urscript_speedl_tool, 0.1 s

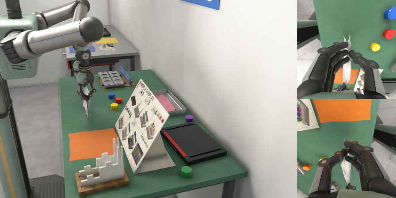R -322 627 1347, -1 100 -1, -96 -1 -29, 0, tips 0 -6 144, 23 2 146, 0 11 148, -23 1 146. L -382 625 1535, 0 100 0, 96 0 29, 0, tips 0 14 143, 23 -5 145, 0 -3 147, -23 4 145. Base. Camera 1617, 0 43 90, 100 -1 0

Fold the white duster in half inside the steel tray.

speedl(in_tool([0.002, 0.006, -0.002, 0.00, 0.00, 0.00]), a=5) # right
rq_move(255) # right
set_thumb([0.000, 0.000, 0.000]) # right
set_index([0.000, 0.000, 0.000]) # right
set_middle([0.000, 0.000, 0.000]) # right
set_ring([0.000, 0.000, 0.000]) # right
speedl(in_tool([-0.003, -0.007, -0.002, 0.00, 0.00, 0.00]), a=5) # left
rq_move(255) # left
set_thumb([0.000, 0.000, 0.000]) # left
set_index([0.000, 0.000, 0.000]) # left
set_middle([0.000, 0.000, 0.000]) # left
set_ring([0.000, 0.000, 0.000]) # left
set_base([0.021, 0.005, 0.00])
